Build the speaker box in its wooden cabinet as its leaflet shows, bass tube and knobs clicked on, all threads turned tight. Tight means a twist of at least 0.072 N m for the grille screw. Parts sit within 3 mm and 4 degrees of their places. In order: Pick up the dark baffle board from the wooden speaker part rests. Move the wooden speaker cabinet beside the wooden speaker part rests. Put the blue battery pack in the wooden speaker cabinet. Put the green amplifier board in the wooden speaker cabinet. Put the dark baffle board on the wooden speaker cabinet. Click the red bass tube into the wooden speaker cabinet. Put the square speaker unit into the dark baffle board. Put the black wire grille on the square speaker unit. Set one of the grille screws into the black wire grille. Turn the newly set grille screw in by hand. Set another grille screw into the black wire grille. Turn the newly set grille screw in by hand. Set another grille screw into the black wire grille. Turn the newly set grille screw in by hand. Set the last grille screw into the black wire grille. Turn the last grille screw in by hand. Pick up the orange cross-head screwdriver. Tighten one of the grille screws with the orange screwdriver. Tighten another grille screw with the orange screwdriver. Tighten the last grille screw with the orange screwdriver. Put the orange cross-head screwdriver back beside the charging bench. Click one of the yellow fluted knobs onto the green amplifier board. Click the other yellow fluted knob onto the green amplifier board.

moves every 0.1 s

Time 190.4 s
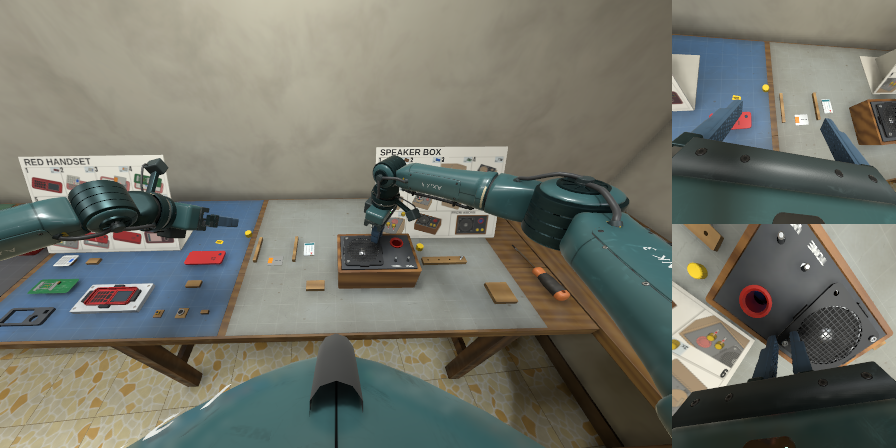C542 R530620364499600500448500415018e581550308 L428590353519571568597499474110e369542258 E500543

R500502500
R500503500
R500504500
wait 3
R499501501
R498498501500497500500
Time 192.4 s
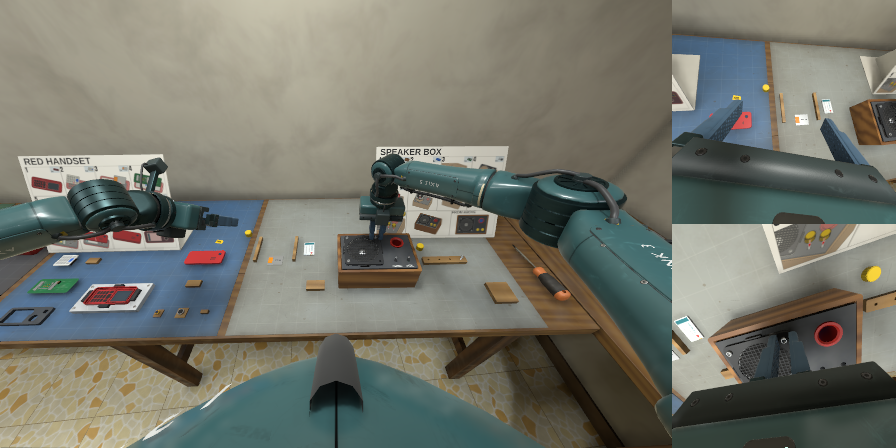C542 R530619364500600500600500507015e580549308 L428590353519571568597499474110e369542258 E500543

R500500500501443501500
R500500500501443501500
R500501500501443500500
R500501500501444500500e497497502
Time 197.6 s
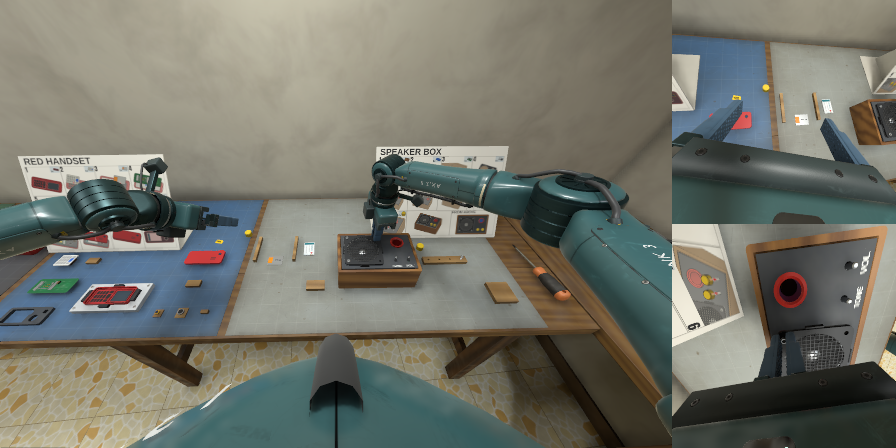C542 R530619364500600500505500400008e580549308 L428590353519571568597499474110e369542258 E500543

R500499500499556499500
R500499500499553499500
R500499500500534500500
hold
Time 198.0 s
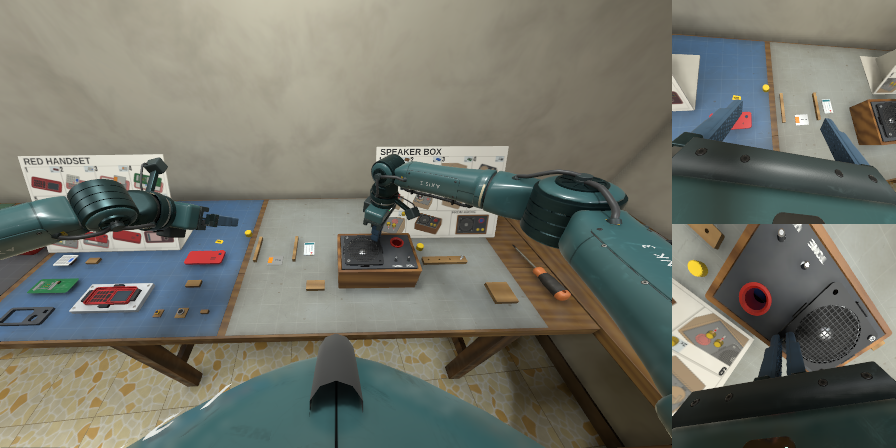C542 R530619364500600501447500415008e580549308 L428590353519571568597499474110e369542258 E500543

R500499500500502500500
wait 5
R500498500
hold
hold
R500498500500500500510
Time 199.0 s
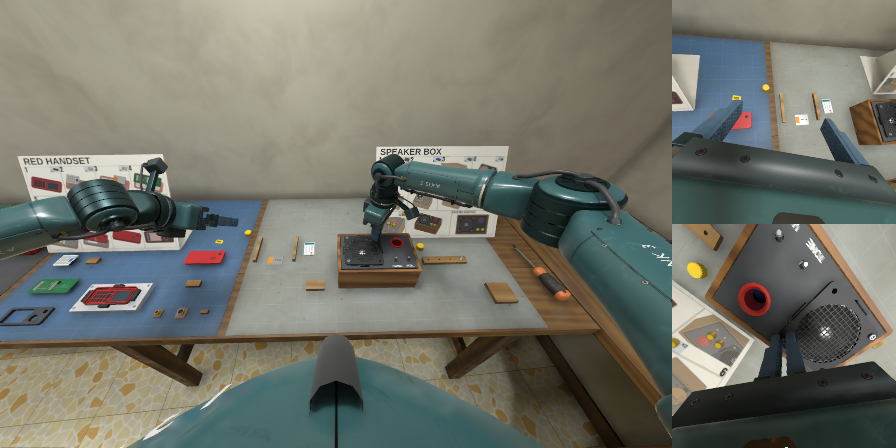C542 R530619364500600500447500415008e580549308 L428590353519571568597499474110e369542258 E500543

R500498500500500500507
hold
hold
hold
R500501500
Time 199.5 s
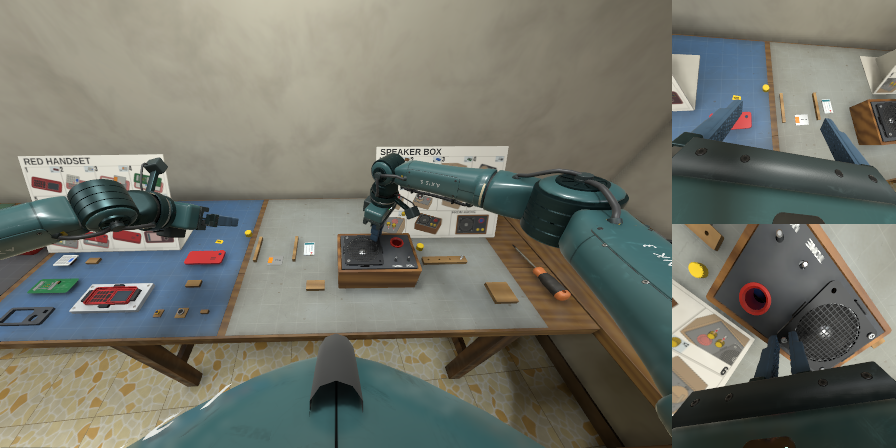C542 R530619364500600500447500415015e580549308 L428590353519571568597499474110e369542258 E500543

R500501500500487500500
R500501500500465500500
R500500500501450501500
R500500500501445501500
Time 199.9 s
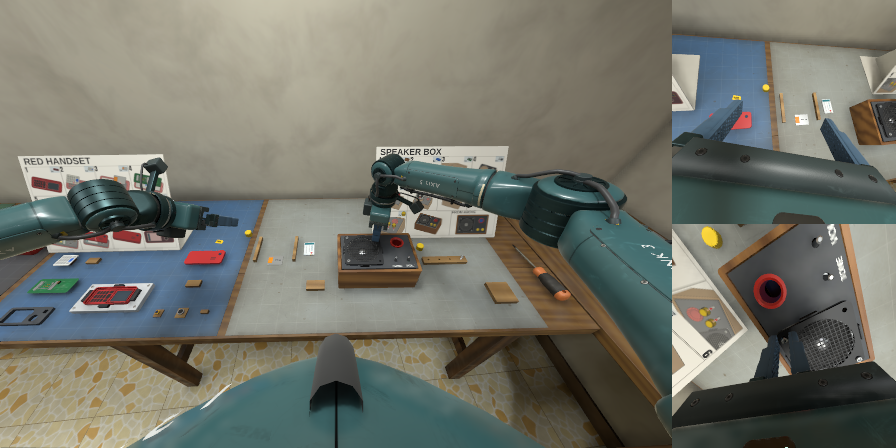C542 R530619364500600500488500401015e580549308 L428590353519571568597499474110e369542258 E500543

R500500500501443500500e500496500
R500500500501443500500
R500500500501443501500
R500500499500444500500
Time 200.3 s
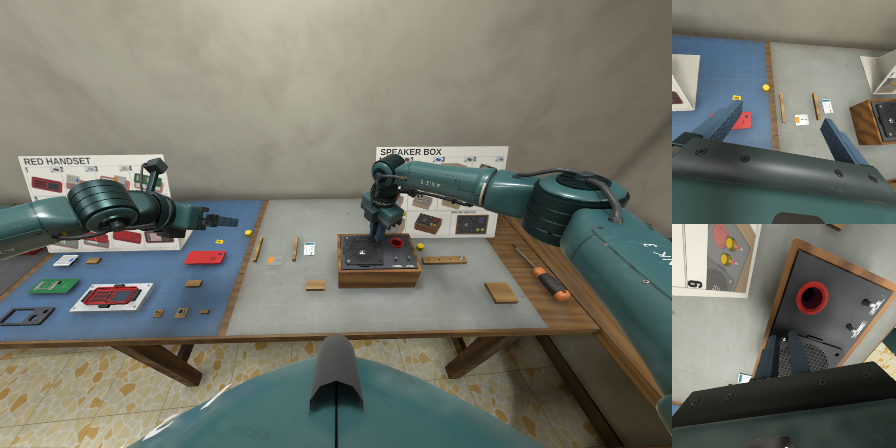C542 R530619364499600500565501424015e580548308 L428590353519571568597499474110e369542258 E500543

R500500500501444500500
R500500500501443501500
R500500500501443501500
R500500500501444500500
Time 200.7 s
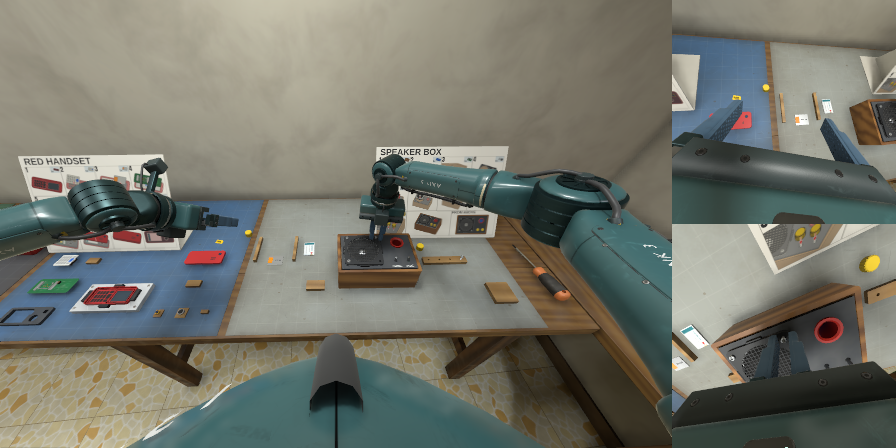C542 R530619364499600500600501497015e580549308 L428590353519571568597499474110e369542258 E500543

R500500500501443500500
R500500500500443500500
R500500500500444500500
R500500500501444501500
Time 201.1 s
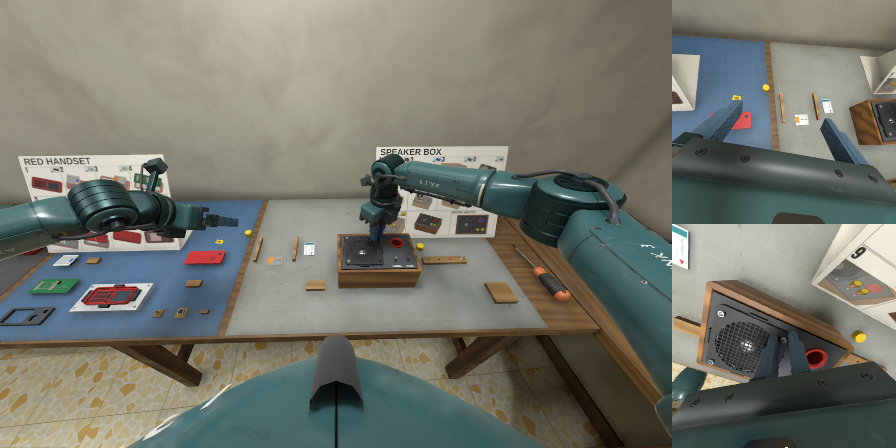C542 R530619364500600500569500572015e579549308 L428590353519571568597499474110e369542258 E500543

R500500500501443501500
R500500500501443501500
R500500500500443500500
R500500500501444500500
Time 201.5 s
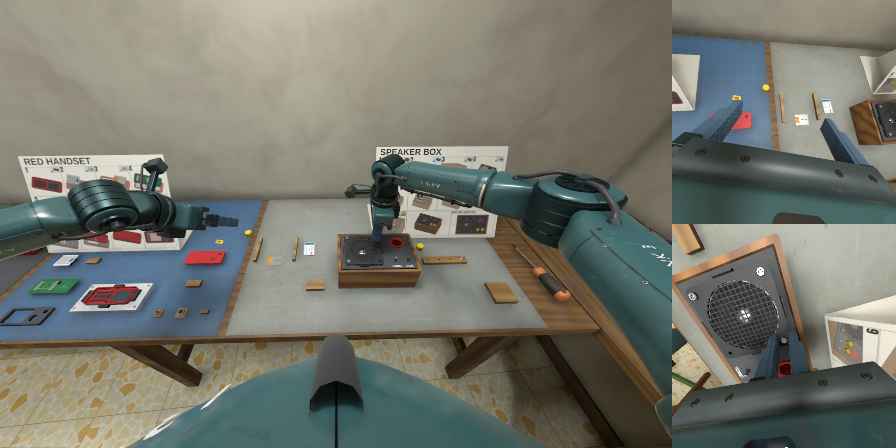C542 R530619364500600500493500600015e580549308 L428590353519571568597499474110e369542258 E500543

R500500500501444501500e501496500
R500500500501443501500
R500500500500443500500
R500500500501443500500
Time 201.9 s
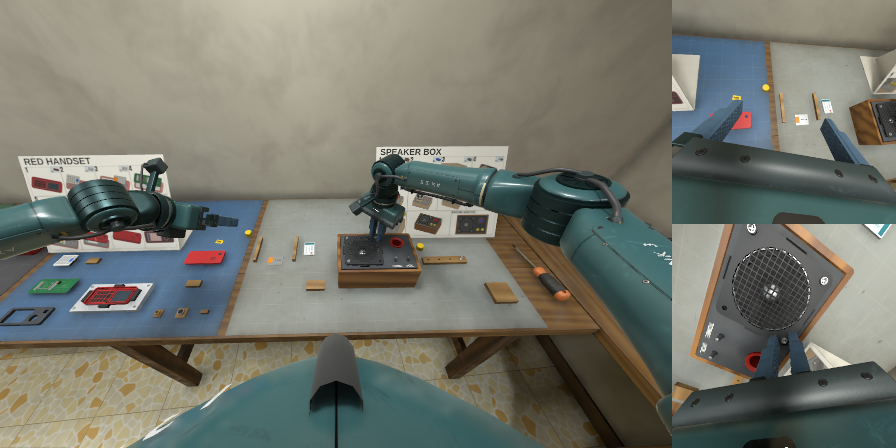C542 R530619364500600500421500562015e580548308 L428590353519571568597499474110e369542258 E500543

R500500500501444500500
R501500500501444500500
R500500500500443500500
R500500500500443500500
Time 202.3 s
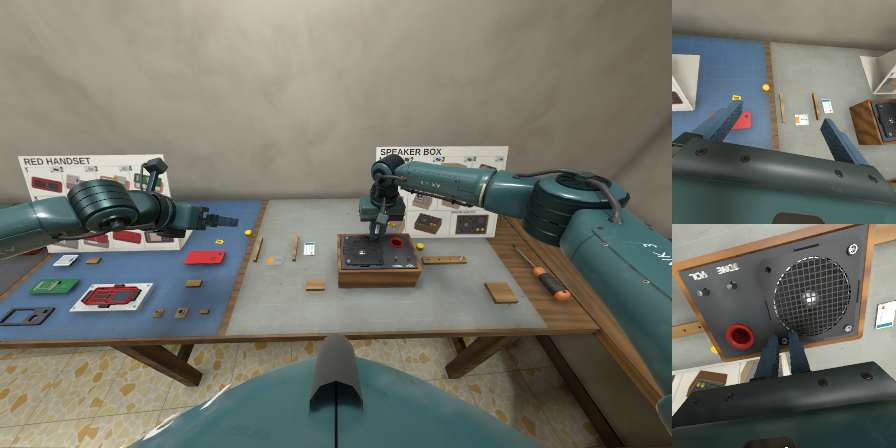C542 R530619364500600500401500483015e580548308 L428590353519571568597499474110e369542258 E500543

R499500500500456501500
R500500500500478501500
hold
hold
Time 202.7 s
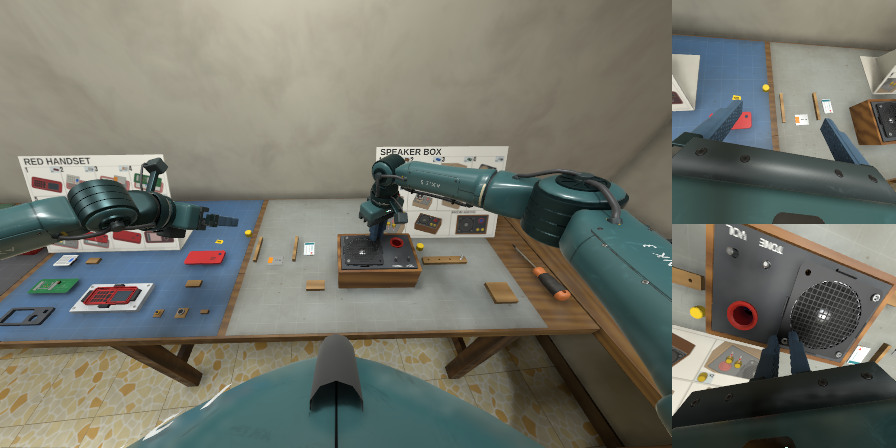C542 R530619364500600500416500446015e580549308 L428590353519571568597499474110e369542258 E500543

R500500500500500500485
hold
hold
hold
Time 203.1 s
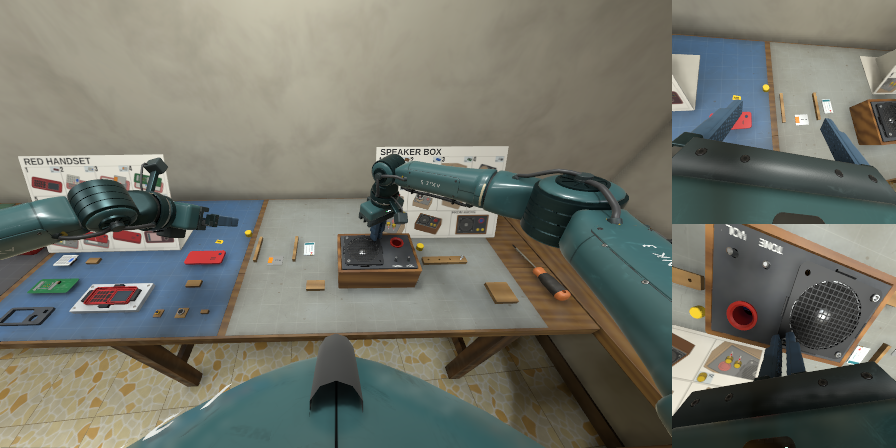C542 R530619364500600500416500446008e580549308 L428590353519571568597499474110e369542258 E500543

R500500500500504499500
R500500500500524499500
R500500500500544500500
R500500500500554500500
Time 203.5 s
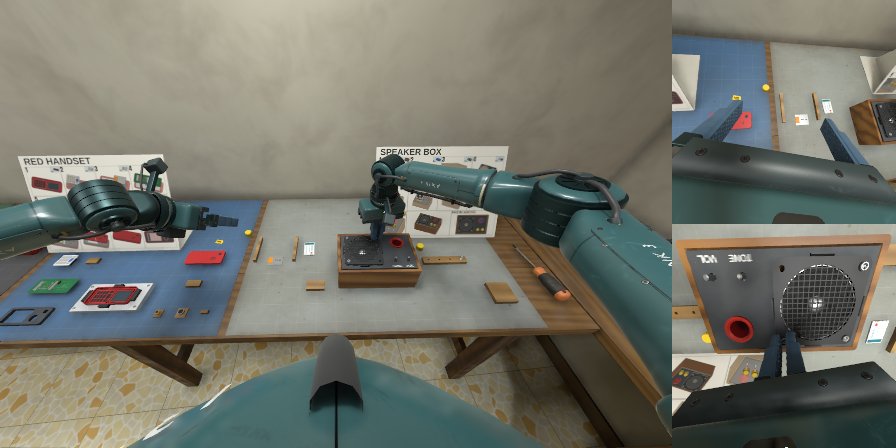C542 R530619364500600500401500486008e580549308 L428590353519571568597499474110e369542258 E500543

R500500500499556500500
R500500500499556499500
R500500500499557499500
R501500500499557500500e500497501
